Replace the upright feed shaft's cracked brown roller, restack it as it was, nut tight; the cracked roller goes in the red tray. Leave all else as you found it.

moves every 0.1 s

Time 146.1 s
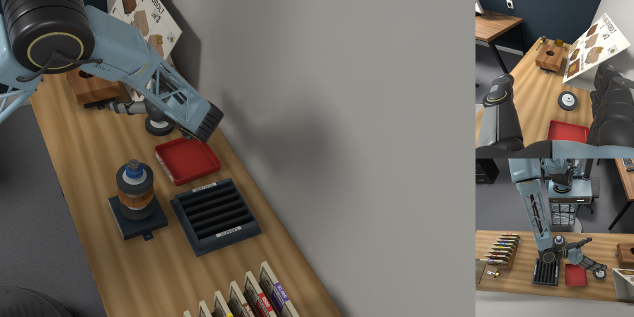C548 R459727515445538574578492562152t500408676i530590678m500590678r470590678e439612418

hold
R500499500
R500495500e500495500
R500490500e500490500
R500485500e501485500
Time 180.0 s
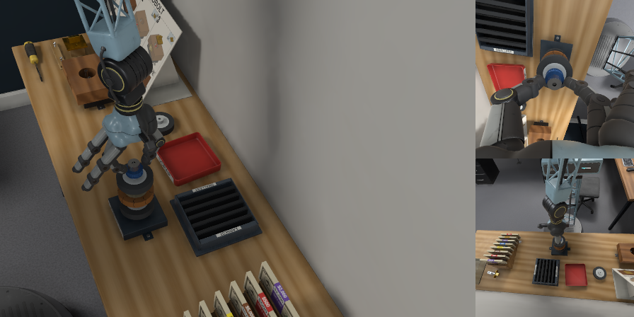C548 R459731456500600500414500448036t500469676i530624657m500528678r470624657e421552467

R499500501500499500500t500504500m500496500
R499501501500497500500t500505500m500494500
R499501501500497500500t500505500
Rt500505500m500494500
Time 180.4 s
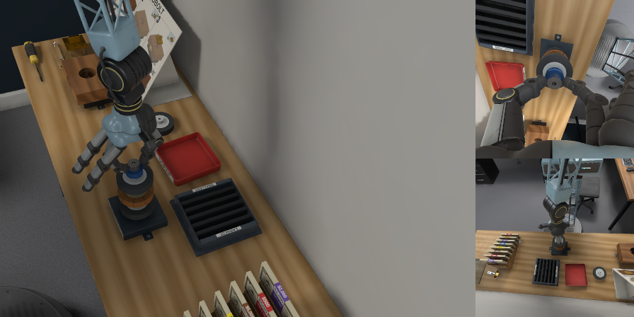C548 R458732457500600500416500446027t500473676i530624657m500523678r470624657e421552466

Rt500505500m500494500
Rt500502500m500499500
Rt500507498i500497503m500488496r500498502
R500500500500499500500t500514494i500494505m500478490r500494505
R500500500500486500500t500519492i500493506m500470486r500493506
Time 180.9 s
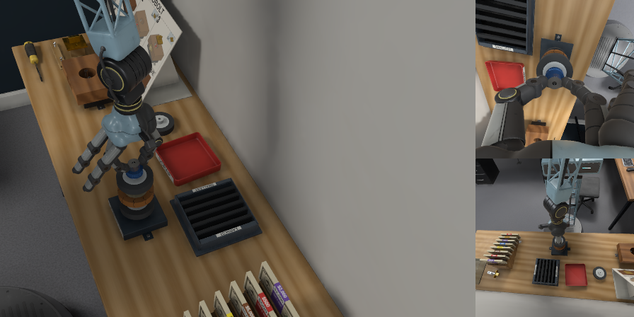C548 R458732457500600500416500446023t500475676i530623658m500521679r470624658e421552466

R500500500500464500500i500492506r500492506
R500499500500449500500t500519493i500492506m500471487r500492506
R500499500500445500500t500518493i500492506r500492506
R500499500500445499500i500492505r500492505
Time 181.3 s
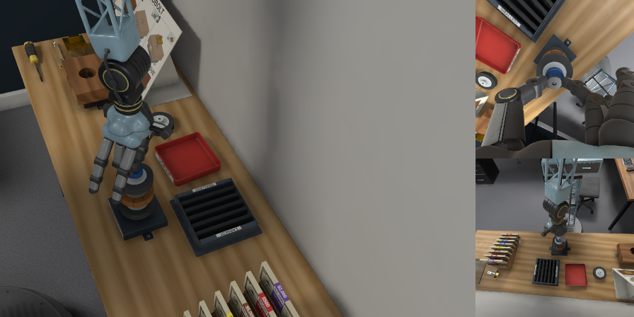C548 R458732457500600500456500410021t500476675i530614665m500520678r470614665e425551459

R500499500500445499500i500492505r500492505
R500499500500446500500i500492505r500492505
R500499500500446500500i500492505r500492505
R500499500500445500500i500492505r500492504
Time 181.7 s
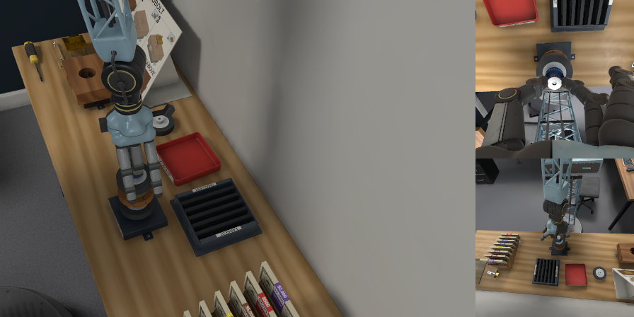C548 R458732457500600500544500410021t500476675i530604672m500520678r470604672e429550451

R500499500500445500500i500492504r500495502
R500499500500446500500
R500499500500446500500r500496502
R500499500500446500500i500497501
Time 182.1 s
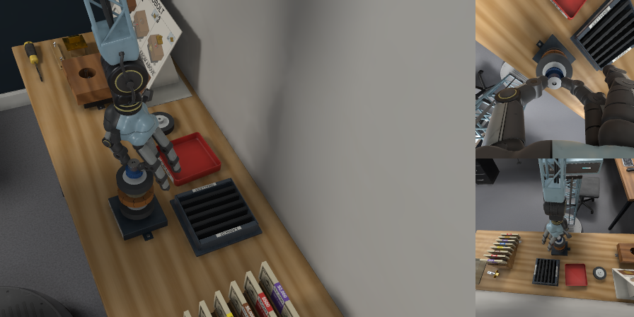C548 R458732457500600500592500461021t500476675i530597676m500520678r470599674e432550445

R500499500499445500500
R500499500500445500500
R500499500500446500500
R500498499500446499500
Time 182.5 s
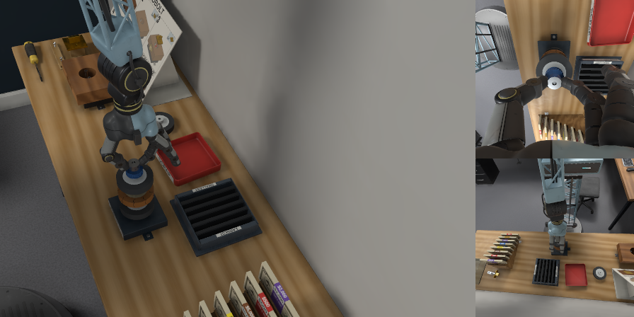C548 R458732457500600500587500549021t500476675i530594676m500520678r470595676e434550439

R500498500500445499500
R500499500500445500500
R501499499500446500500
R500498500500446499500
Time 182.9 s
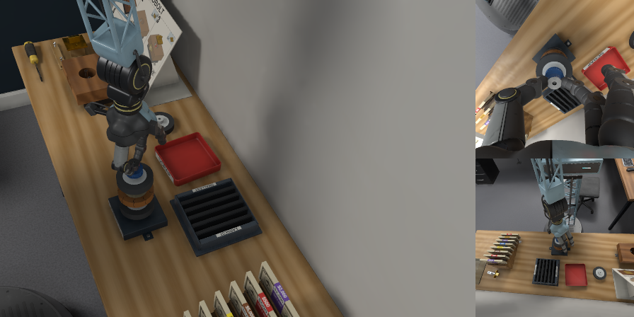C548 R458732456500600500525500597021t500476675i530594676m500520678r470595677e438550432

R500498500499445499500e511503475
R500499500499445500500
R501499499500446500500
R501498499500447500500
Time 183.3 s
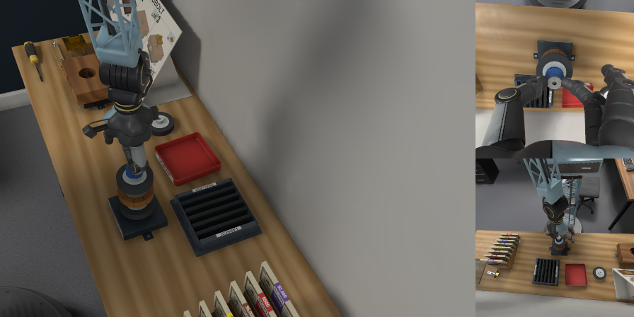C548 R458732456500600499456500590021t500476675i530594676m500520678r470595677e443553421

R500499500500449499500
R500499500500450500500
R500498500500452500500
R501499500500453500500
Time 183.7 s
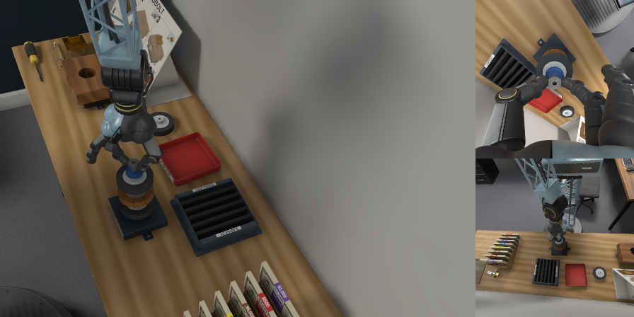C548 R459732456500600500404500527021t500476675i530594676m500521678r470595677e447557410

R500499500500453499500
R500498500500454499500
R500499500500455500500
R500499500500456500500
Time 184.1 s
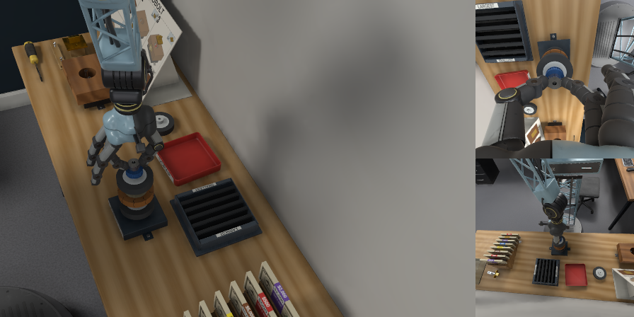C548 R459731456500600500405500468021t500477675i530594676m500521678r470595677e450560402

R500498500500462500500
R500499500500478500500
hold
hold
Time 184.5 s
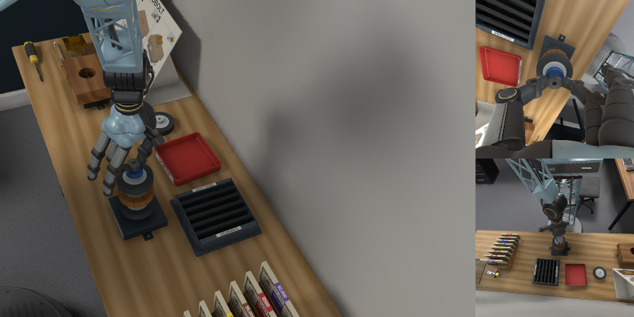C548 R459732456500600499428499430021t500477675i530594676m500521678r470595677e451562398

R500499500501502499500t500516494m500473489
R500498500501504499500t500507498m500488496e498499498
R500498500500503500500t500499500m500499500
R500499500500504500500m500501500
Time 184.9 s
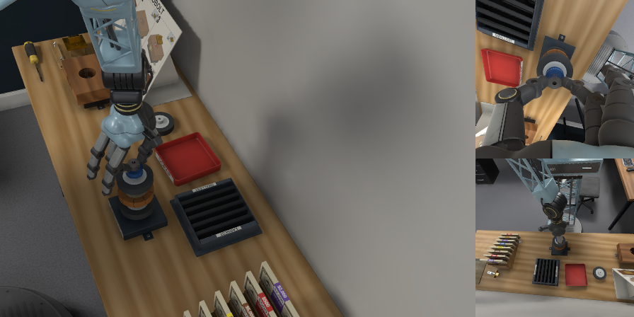C548 R459731456500600500426500433022t500476676i530594676m500521678r470595677e451562397

R500499500500519500500
R499499500500535500500t500499499m500500499
R499500500500543501500t500498499m500501499
R500500500500545501500t500495500i500506497m500505499r500505497
